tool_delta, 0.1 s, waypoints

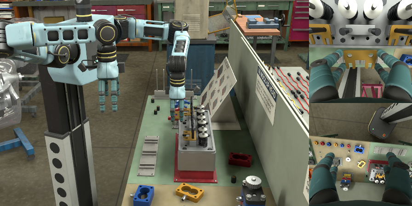R -153 433 1035, 0 100 0, -3 0 100, 112, tips 19 -66 131, 19 66 131, -19 66 131, -19 -66 131. L 81 628 1328, 0 100 0, -7 0 -100, 71, tips 19 42 131, 19 -44 131, -19 -42 131, -19 41 131. Base. Camera 831, -1 40 92, 100 2 0

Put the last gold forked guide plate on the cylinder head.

R500500500500500501500t500500500i500500500m500500500r500500500 L551499452499501500485t500490500i500514500m500514499r500486499 B499500500
